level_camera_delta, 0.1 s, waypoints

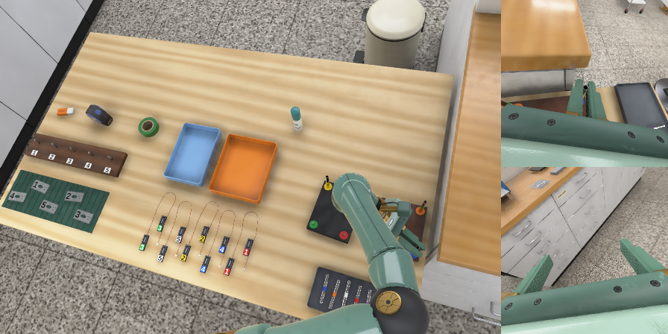R 332 808 -477, 75 50 44, 47 6 -88, 110. L 179 969 200, 67 57 -48, -58 0 -81, 7. Camera 1042, -19 90 40, 98 21 0

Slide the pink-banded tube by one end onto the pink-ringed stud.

R500500500 L500500500501500500493
